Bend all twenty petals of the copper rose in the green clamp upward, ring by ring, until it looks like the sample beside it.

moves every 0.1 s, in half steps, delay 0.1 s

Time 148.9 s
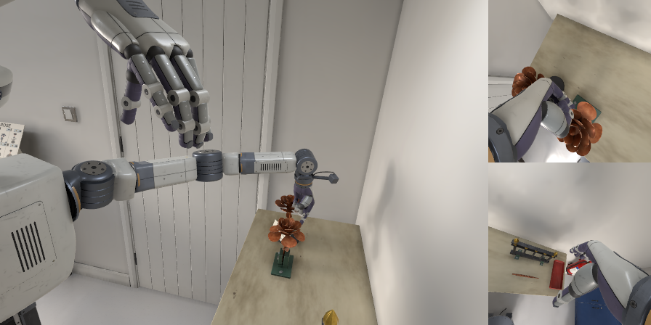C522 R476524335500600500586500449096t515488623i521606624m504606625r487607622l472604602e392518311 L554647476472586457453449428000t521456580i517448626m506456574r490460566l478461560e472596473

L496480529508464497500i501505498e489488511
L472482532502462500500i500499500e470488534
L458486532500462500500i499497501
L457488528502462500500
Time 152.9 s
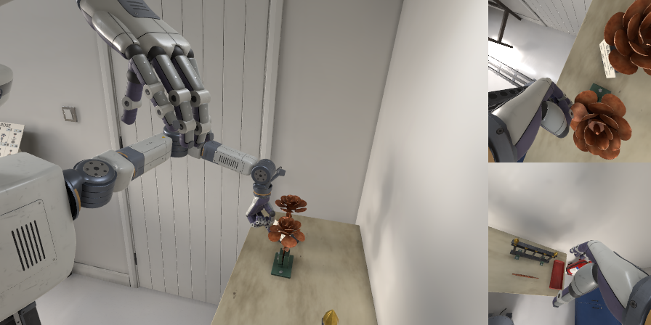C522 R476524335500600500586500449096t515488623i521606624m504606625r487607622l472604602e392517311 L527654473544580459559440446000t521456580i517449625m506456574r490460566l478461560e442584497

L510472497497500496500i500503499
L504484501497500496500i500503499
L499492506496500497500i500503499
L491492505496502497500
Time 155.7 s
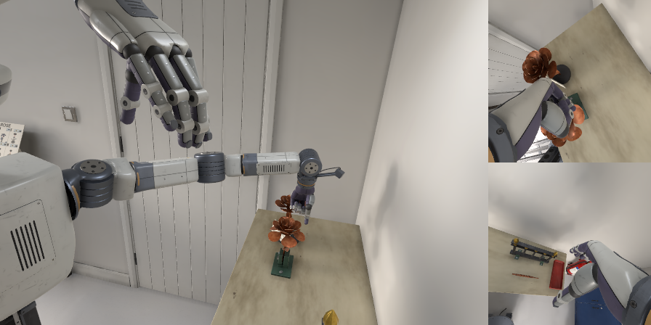C522 R475524335500600500586500449096t515488623i521606624m504606625r487607622l472604602e392517311 L558646472494588453490452413000t521456580i518453624m506456574r490460566l478461560e475597469

L503510510498528500500
L492510519496524501500
L481514521496524501500
L476512513494522501500
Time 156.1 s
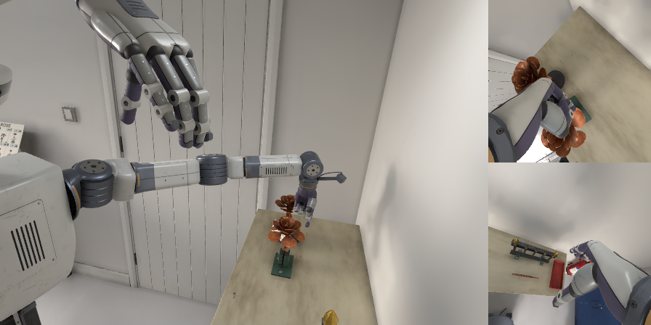C522 R475524335500600500586500449096t515488623i521606624m504606625r487607622l472604602e392517311 L559649473484587453473450418000t521456580i518453624m506456574r490460566l478461560e476597467

L478508501494522503500
L485500494496520503500
L493494493498518500500
L496492499500518500500
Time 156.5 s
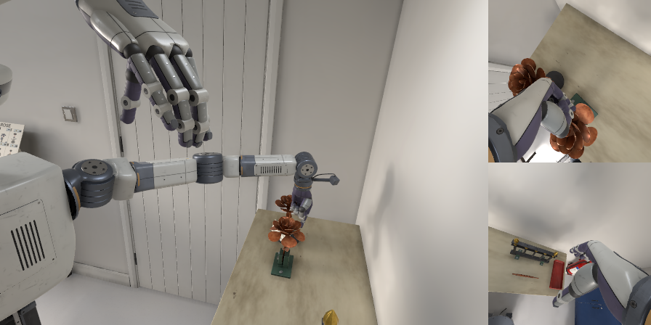C522 R475524335500600500586500449096t515488623i521606624m504606625r487607622l472604602e392517311 L554650474475585453461447425000t521456580i518453624m506456574r490460566l478461560e473598472

L498492500500516500500i499500500
L500490502502514500500
L503490504502514498500
L503492504502514498500
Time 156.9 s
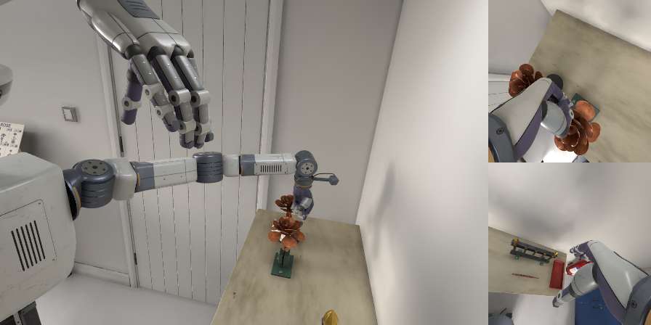C522 R476524335500600500586500449096t515488623i521606624m504606625r487607622l472604602e392517311 L553649474470585457452447430000t521456580i517451625m506456574r490460566l478461560e473597472

L505490507502514498500
L512484531507512493500i500503499
L517480552513512490500
L511486541511508492500i500501500
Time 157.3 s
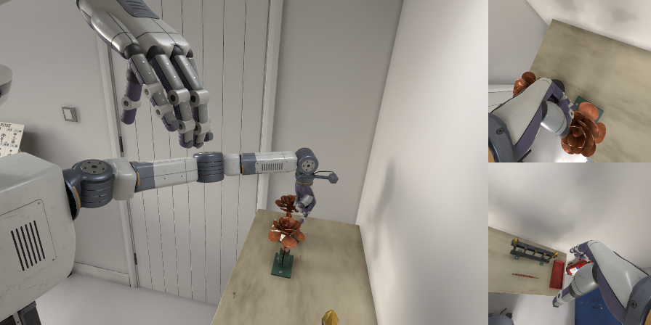C522 R476524335500600500586500449096t515488623i521606624m504606625r487607622l472604602e392517311 L555646478468587462444451434000t521456580i517452625m506456574r490460566l478461560e473596471

hold
hold
hold
L516500484502514498500
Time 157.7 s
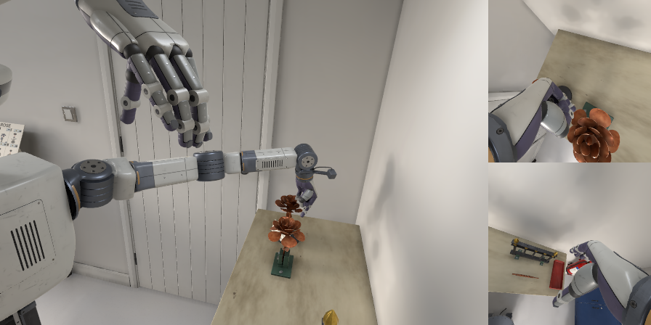C522 R475524335500600500586500449096t515488623i521606624m504606625r487607622l472604602e392517311 L556645483470590467440456434000t521456580i517454624m506456574r490460566l478461560e474596471

L528500466501530496500
L530502452502538498500
L522504451500536500500
L514504450500538502500
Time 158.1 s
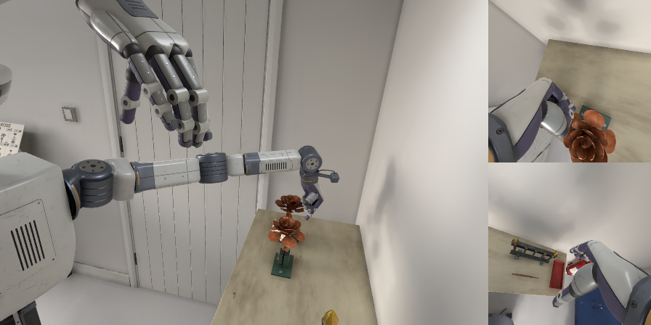C522 R475524335500600500586500449096t515488623i521606624m504606625r487607622l472604602e392517311 L560645478466590474428457445000t521456580i517454624m506456574r490460566l478461560e477596466

L506504453498538502500e510496487
L502506451497538504500
L496510452497536504500
L489512451499536506500
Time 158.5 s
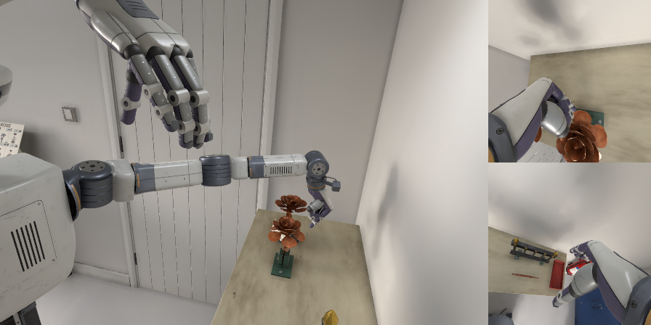C522 R475524335500600500586500449096t515488623i521606624m504606625r487607622l472604602e392517311 L562646467458589483417455467000t521456580i517454624m506456574r490460566l478461560e480595462

L484514456499536508500
L480516458497536508500
L477520463497536508500
L473522467499536508500
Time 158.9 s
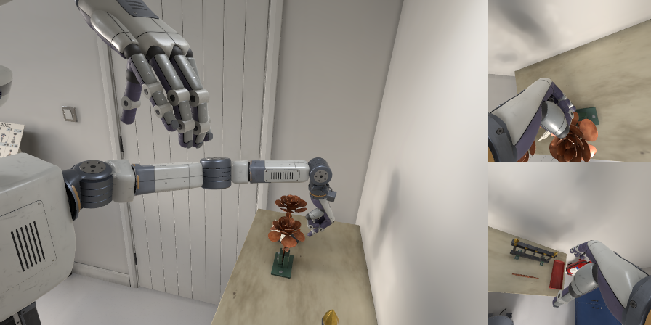C522 R475524335500600500586500449096t515488623i521606624m504606625r487607622l472604602e392517311 L559649458451587495414450490000t521456580i517454624m506456574r490460566l478461560e480598461

L472524471501536508500
L471526476501534508500
L469530478501532508500
L467532482501530506500
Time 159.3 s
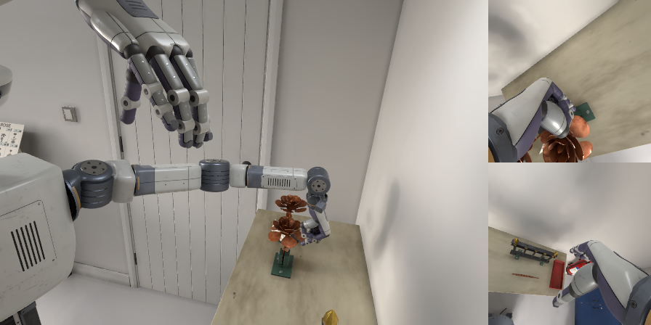C522 R475524335500600500586500449096t515488623i521606624m504606625r487607622l472604602e392517311 L553654452446584509417445513000t521456580i517454624m506456574r490460566l478461560e478601463

L468534488501528506500
L472526500501526506500
L475516511501524506500
L485510520500520502500
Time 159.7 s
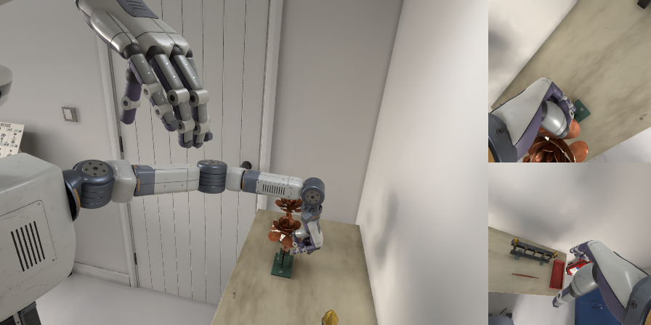C522 R475524335500600500586500449096t515488623i521606624m504606625r487607622l472604602e392517311 L546660450446581521424442529000t521456580i517454624m506456574r490460566l478461560e476603467

L493506521500516500500
L493486511500510502500
L492466497501504504500
L495458493500498502500i500499500
